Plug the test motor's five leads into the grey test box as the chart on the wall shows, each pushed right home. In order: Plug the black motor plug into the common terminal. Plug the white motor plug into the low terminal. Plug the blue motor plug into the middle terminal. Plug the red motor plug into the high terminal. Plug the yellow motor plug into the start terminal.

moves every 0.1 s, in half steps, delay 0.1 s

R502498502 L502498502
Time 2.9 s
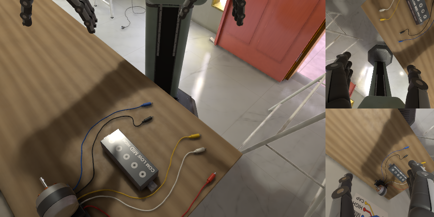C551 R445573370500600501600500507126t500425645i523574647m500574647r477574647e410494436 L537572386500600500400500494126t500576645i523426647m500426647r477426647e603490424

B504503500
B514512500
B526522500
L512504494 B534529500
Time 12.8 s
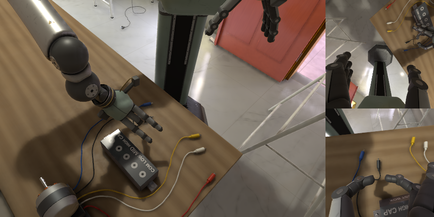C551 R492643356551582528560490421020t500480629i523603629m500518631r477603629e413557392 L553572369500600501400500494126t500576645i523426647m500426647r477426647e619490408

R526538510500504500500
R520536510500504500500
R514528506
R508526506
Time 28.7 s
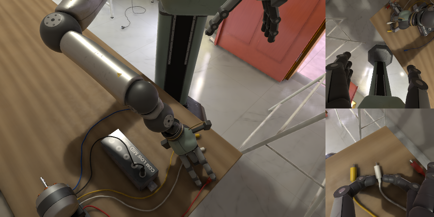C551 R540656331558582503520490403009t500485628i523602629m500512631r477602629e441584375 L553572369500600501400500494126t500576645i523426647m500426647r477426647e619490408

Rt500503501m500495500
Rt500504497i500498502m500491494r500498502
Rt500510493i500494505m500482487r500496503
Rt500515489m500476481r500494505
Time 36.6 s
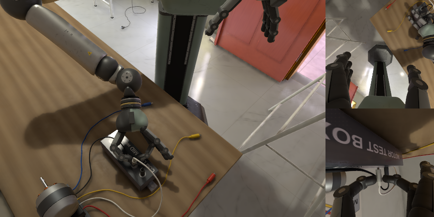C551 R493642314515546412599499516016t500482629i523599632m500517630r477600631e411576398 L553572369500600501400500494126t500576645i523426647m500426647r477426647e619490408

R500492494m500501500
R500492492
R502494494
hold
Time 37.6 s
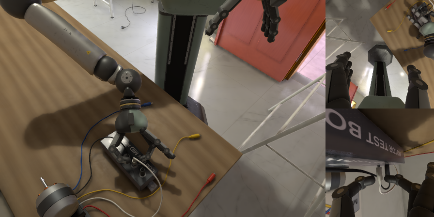C551 R492641313515546412599499516016t500482629i523602629m500516630r477602629e411576397 L553572369500600501400500494126t500576645i523426647m500426647r477426647e619490408

Rt500504500m500497500
R504498502t500505500m500496500
Rm500496500
Rt500504500m500496500
Rm500501500
Rt500504500m500501500
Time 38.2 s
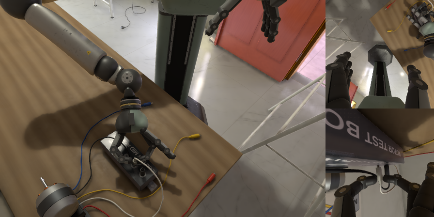C551 R493641312515546412599499516010t500485629i523602629m500514631r477602629e411576397 L553572369500600501400500494126t500576645i523426647m500426647r477426647e619490408

Rt500504500
Rt500505500
Rt500505499
Rt500500498
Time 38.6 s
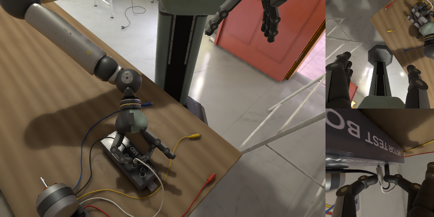C551 R492641312515546412599499516010t500488630i523602629m500516631r477602629e411576397 L553572369500600501400500494126t500576645i523426647m500426647r477426647e619490408

Rt500506495i500498502m500488494r500498502
Rt500512491i500494505m500479487r500494505
Rt500516488m500474482
R502498502i500494505m500477484r500494505
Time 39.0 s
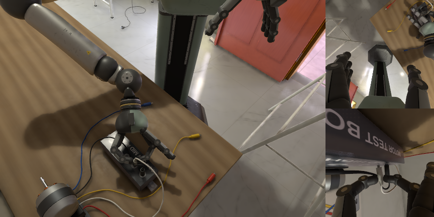C551 R492641312515546412599499516007t500488630i523598633m500513629r477598633e411576397 L553572369500600501400500494126t500576645i523426647m500426647r477426647e619490408

Rt500517488i500494505r500494505
Ri500493505m500477485r500494505
R502500502i500493505r500494504
hold
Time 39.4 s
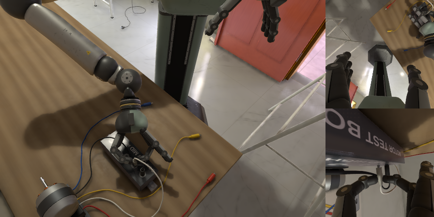C551 R492641312515545412599499516007t500488630i523591639m500513629r477591639e411576397 L553572369500600501400500494126t500576645i523426647m500426647r477426647e619490408

Ri500495503r500497502
R504502502r500496503
Rr500496503
Ri500497502r500499501
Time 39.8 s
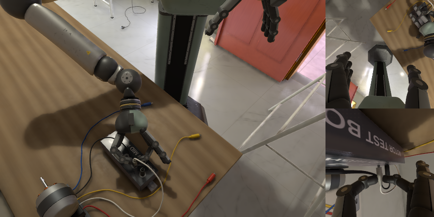C551 R492641312515545412599499516007t500488630i523586642m500513629r477588641e411576397 L553572369500600501400500494126t500576645i523426647m500426647r477426647e619490408

Ri500497502r500502499
Ri500498501
Ri500500499
Ri500500499
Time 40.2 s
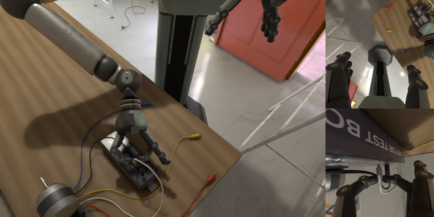C551 R492641312515545412599499516007t500488630i523583643m500513629r477588641e411576397 L553572369500600501400500494126t500576645i523426647m500426647r477426647e619490408

Ri500498501
Ri500495502
hold
hold
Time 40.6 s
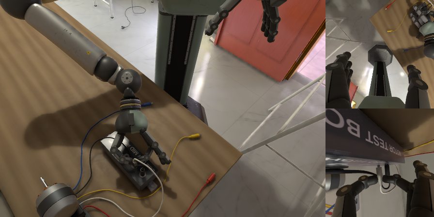C551 R492641312515545412599499516007t500488630i523580644m500512629r477589640e411576397 L553572369500600501400500494126t500576645i523426647m500426647r477426647e619490408

hold
R502506504
R502510504
R502514506
R502516506
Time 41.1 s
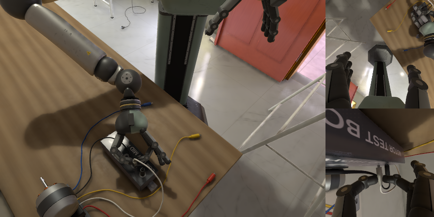C551 R492641312515545412599499516007t500488630i523578645m500512629r477589640e411576397 L553572369500600501400500494126t500576645i523426647m500426647r477426647e619490408

hold
hold
hold
R500514506
